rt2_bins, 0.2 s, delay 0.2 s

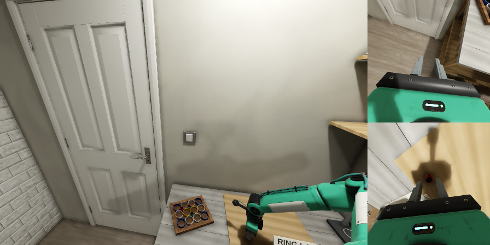R 396 -531 822, 0 0 -100, 58 -82 0, 37. L 434 189 863, 63 -27 -73, -40 -91 -1, 30. Base. Camera 139 -39 1605, 85 -38 -35, -41 -91 0

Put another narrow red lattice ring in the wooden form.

0 128 128 126 128 128 128 170 128 128 128 128 128 128 186 128 128 128
